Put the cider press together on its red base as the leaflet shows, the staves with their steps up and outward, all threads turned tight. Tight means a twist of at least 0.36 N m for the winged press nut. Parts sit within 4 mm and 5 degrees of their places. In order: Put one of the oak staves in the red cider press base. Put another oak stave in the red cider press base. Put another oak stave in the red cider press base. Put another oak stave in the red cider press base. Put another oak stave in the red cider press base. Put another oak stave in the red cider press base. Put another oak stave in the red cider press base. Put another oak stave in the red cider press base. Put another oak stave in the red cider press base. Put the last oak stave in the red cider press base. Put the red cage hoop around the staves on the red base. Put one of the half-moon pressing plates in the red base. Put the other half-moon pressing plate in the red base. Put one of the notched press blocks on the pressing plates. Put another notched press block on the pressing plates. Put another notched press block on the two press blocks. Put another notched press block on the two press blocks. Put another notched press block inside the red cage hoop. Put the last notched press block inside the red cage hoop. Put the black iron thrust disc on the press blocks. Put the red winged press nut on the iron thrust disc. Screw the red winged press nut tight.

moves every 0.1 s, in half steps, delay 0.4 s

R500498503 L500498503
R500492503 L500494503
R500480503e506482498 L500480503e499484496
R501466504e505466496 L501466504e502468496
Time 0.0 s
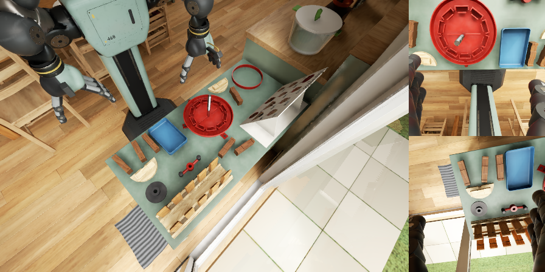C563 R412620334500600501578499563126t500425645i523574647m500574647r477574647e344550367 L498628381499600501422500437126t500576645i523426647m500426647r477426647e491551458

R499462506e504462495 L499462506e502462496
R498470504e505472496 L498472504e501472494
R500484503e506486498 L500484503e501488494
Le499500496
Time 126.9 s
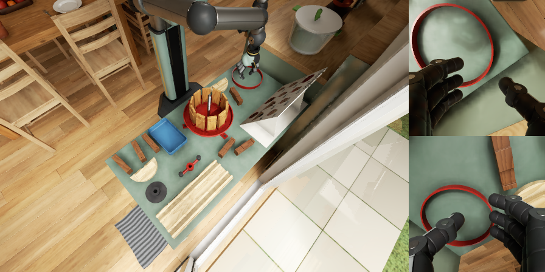C563 R563696447502600507401503490030t500475645i523523647m500523647r477523646e499599410 L573695494500599486507514599042t500535645i523476646m500475646r477475646e603595565

R511528506504576508500 L499520504t500496501
R512528507504574508500 L499518504t500493498i500503499m500503499r500503499
R512526504504576508500e508524516 L500518503t500486495i500507498m500507498r500507498
R511524506504576508500e511522516 L500518503t500499500i500499500m500499500r500499500
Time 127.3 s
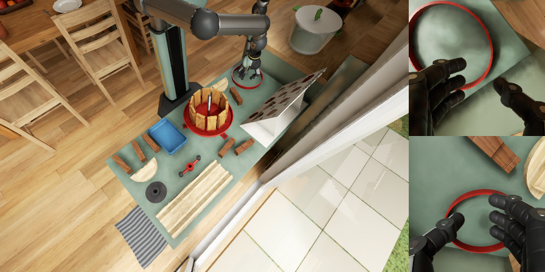C563 R566702448501600510411497546030t500475645i523523647m500523647r477523646e501604413 L574700495500599486507514599032t500529644i523479646m500479646r477479646e604598565

R511524506504574508500e511532516 L499518504t500503502i500496501
R509526504504568508500e508536516 L500518503
R508522503502552507500 L499518502
R503518502502532504500 L500518503e500518503
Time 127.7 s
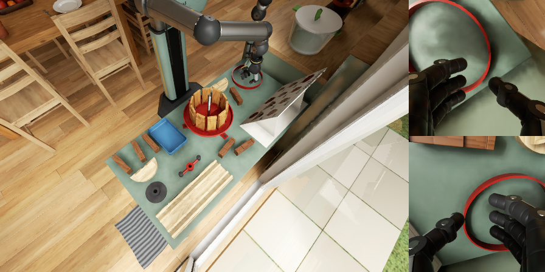C563 R569708449500599512451490587030t500475645i523523647m500523647r477523646e504612416 L574705496500599486507514599023t500521643i523481646m500481646r477481646e604601565

R500508503502516501500 L500520503t500501500e500524507
R497500500500506500500 L499518504e500524507
L500518503
L500516503
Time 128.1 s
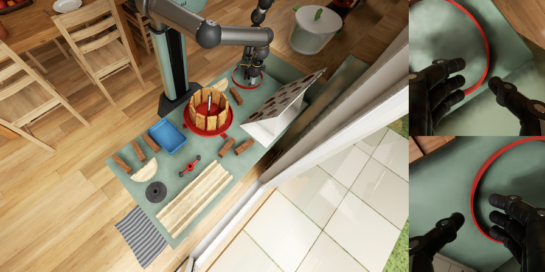C563 R572714450500599514499486599030t500475645i523523647m500523647r477523646e505618419 L575709496500599486507514599028t500524645i523477646m500478646r477478646e604603565

L499508502
hold
L497498500
hold
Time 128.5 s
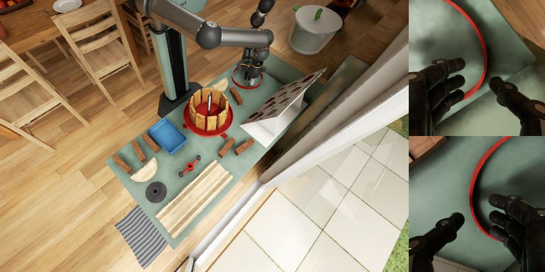C563 R572715451501599514507486599030t500475645i523523647m500523647r477523646e505619419 L575714497500599486507514599029t500524645i523477646m500477646r477477646e604608566

R499502502 L497502498
R498522506 L495522496
R496540512498498499500 L495540494500500503500
R496544515 L497546490
R499536514 L497538488
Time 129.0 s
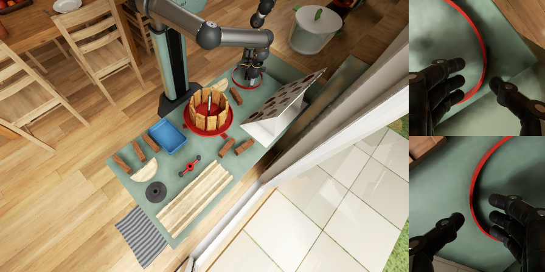C563 R572715451501599514507486599030t500475645i523523647m500523647r477523646e505619419 L575715497500599486507514599029t500524645i523477646m500477646r477477646e604609567

R498520516 L497520485
R498506519 L495504481
R498500516
Rt500504499 L497498490t500495499
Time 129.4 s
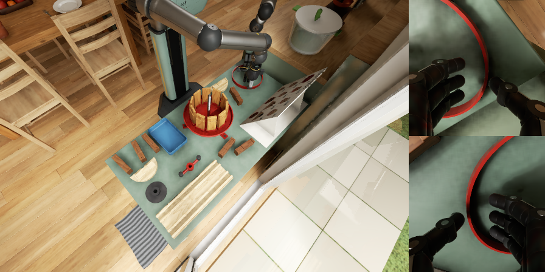C563 R572722453501599514506486599030t500475645i523523647m500523647r477523646e506624422 L575722496498599486506514599029t500524645i523477646m500477646r477477646e604613563

R498500509t500506499 Lt500493499
Rt500508498 Lt500491498
R497494508t500509498 L498492493t500490498
R497474508t500510498 L496472492t500489498e500484497
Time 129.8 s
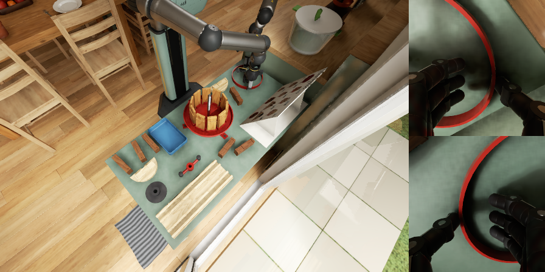C563 R572725455501599513506487599035t500470646i523523647m500523647r477523646e507625424 L575725494499599487506513599035t500530646i523477646m500477646r477477646e605614560

R492448501503502500500t500511498 L494446485498502499500t500488498e504470495
R471422478503508500500e478446450 L478422463498508499500t500487497e504460475
R447410454501512498500t500513497e456426426 L462408438498514499500t500486497e502452441
R432410438501516498500t500513497e439420418 L453408419498516499500t500486497e500448414
R425418433503518500500t500514496e428434420 L448414413498518499500t500485496
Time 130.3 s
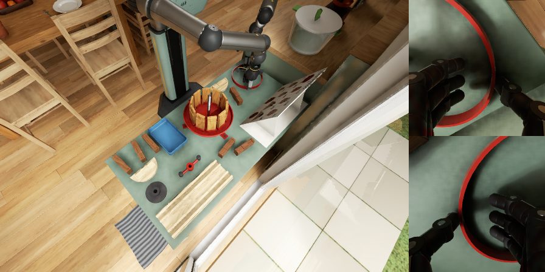C563 R572723455501599513506487599035t500470646i523523647m500523647r477523646e507624423 L575723494498599487507513599035t500530646i523477646m500477646r477477646e605613560

R425418433503518500500t500515496e422428433 L449414411498518499500
R427416434502518501500t500516496e418430440 L451414412497520500500t500485496
R426416436502518501500e415442450 L448414413499520502500t500484496
R427418437503518500500t500516495e412434461 L447414414500518500500
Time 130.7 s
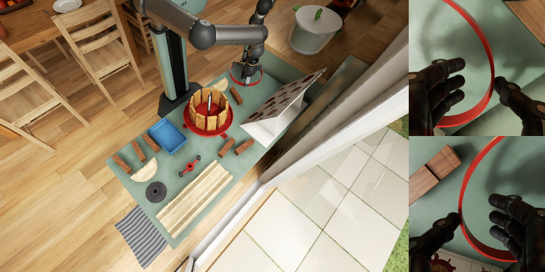C563 R563707445503599512515487598035t500471646i523523647m500523647r477523646e497611408 L568707484498599487515514598034t500529646i523477646m500477646r477477646e605603549

R426416436503518500500t500516495e409434468 L446412409498518499500t500484495
R427418437503516500500t500517495e410434479 L446414409497520500500t500484495
R429420438503518500500t500517495e410440487 L445416410497520500500t500483495
R428418435502518501500t500518495e409442494 L443416409497520500500
